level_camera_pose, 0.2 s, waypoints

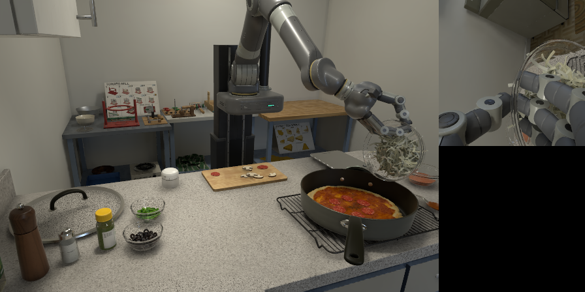R 530 226 853, 85 47 -25, -52 82 -22, 0, tips 0 -10 174, 30 15 176, 0 10 179, -30 16 180. Base. Camera 1415, 0 33 94, 100 0 0
R632556463585547475448582478000t500500500i500500500m500500500r500500500 B500500500

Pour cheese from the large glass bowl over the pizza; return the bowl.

R633556464585547476449583479000t500526485i500489496m500481491r500478491
